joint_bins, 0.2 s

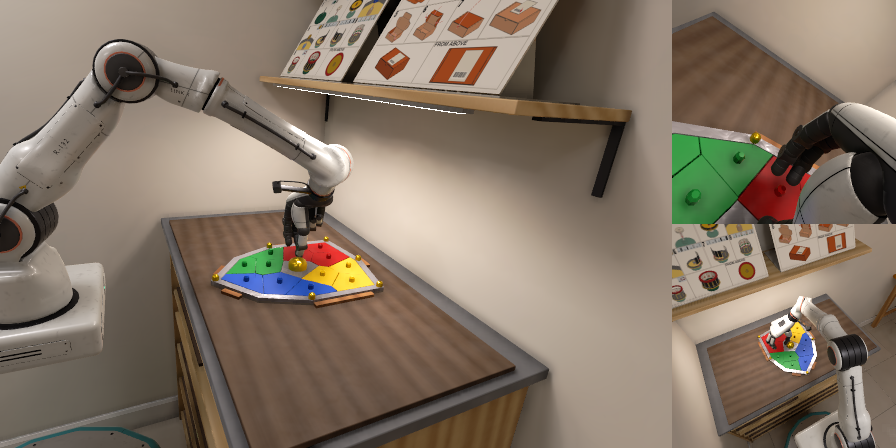R joints 12 32 86 18 86 -137, 645 30 63, 0 6 -100, 13 99 6, 49, tips 23 33 176, 34 103 178, 9 103 178, -14 57 94, -30 55 84. Torso joints 462. Base. Camera 254 -886 482, 46 83 -33, 89 -45 9

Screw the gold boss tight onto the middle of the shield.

136 133 120 122 136 121 98 128 128 128 128 128 128 128 128 128 128 128 128 128 128 128 128 128 128 128
